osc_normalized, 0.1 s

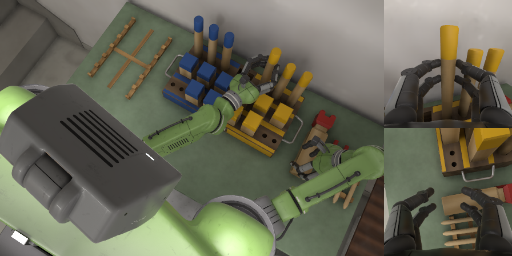R 428 -317 120, 2 44 -90, 99 -16 -6, 52, tips 18 -34 146, 18 34 146, -18 34 146, -18 -34 146. L 609 -94 219, 96 -29 0, -29 -96 1, 24, tips 18 20 145, 18 -20 145, -18 -20 145, -18 20 146. Base. Camera 50 -157 1199, 26 17 -95, 50 -87 -2

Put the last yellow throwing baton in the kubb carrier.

[0.000, 0.000, 0.000, 0.000, 0.000, 0.000, 0.17, 0.000, 0.000, 0.000, 0.000, 0.000, 0.000, 0.000, 0.000, 0.000, 0.000, 0.000, 0.000, 0.000, -0.001, -0.031, 0.000, 0.000, 0.000, 0.86, 0.000, 0.000, 0.000, 0.000, 0.000, 0.000, 0.000, 0.000, 0.000, 0.000, 0.000, 0.000, 0.000, 0.000, 0.000]
